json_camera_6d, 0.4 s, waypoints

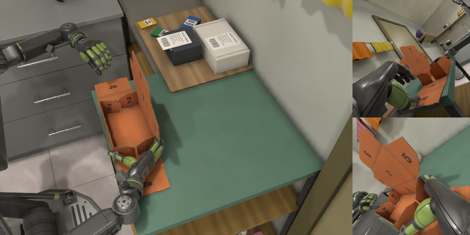R -138 79 1138, -49 -57 66, 87 -41 29, 96, tips 15 -21 119, 21 132 105, 4 130 108, -13 131 104, -28 118 91. L -271 -171 1328, 55 83 6, -38 19 90, 42, tips 15 -18 124, 21 -75 125, 4 -75 126, -12 -76 122, -28 -78 110. Base. Camera 1728, -1 -64 -77
{"right": {"position": [-0.138, 0.079, 1.138], "rotation": [-0.106, -0.716, -0.690, 0.866, -0.408, 0.290], "gripper": 0.096, "thumb": [0.015, -0.021, 0.119], "index": [0.021, 0.132, 0.105], "middle": [0.004, 0.130, 0.108], "ring": [-0.013, 0.131, 0.104], "little": [-0.028, 0.118, 0.091]}, "left": {"position": [-0.271, -0.171, 1.328], "rotation": [-0.741, 0.522, -0.424, -0.381, 0.193, 0.904], "gripper": 0.042, "thumb": [0.015, -0.018, 0.124], "index": [0.021, -0.075, 0.125], "middle": [0.004, -0.075, 0.126], "ring": [-0.012, -0.076, 0.122], "little": [-0.028, -0.078, 0.110]}, "base": [0.000, 0.000, 0.000]}

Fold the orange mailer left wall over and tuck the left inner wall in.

{"right": {"position": [-0.141, 0.085, 1.150], "rotation": [-0.062, -0.702, -0.710, 0.864, -0.394, 0.314], "gripper": 0.096, "thumb": [0.007, -0.010, 0.123], "index": [0.020, 0.128, 0.108], "middle": [0.004, 0.130, 0.108], "ring": [-0.013, 0.131, 0.104], "little": [-0.030, 0.117, 0.092]}, "left": {"position": [-0.281, -0.148, 1.391], "rotation": [-0.762, 0.506, -0.405, -0.341, 0.219, 0.914], "gripper": 0.042, "thumb": [0.015, -0.019, 0.124], "index": [0.021, -0.075, 0.125], "middle": [0.004, -0.076, 0.126], "ring": [-0.012, -0.076, 0.122], "little": [-0.027, -0.078, 0.109]}, "base": [0.000, 0.000, 0.000]}
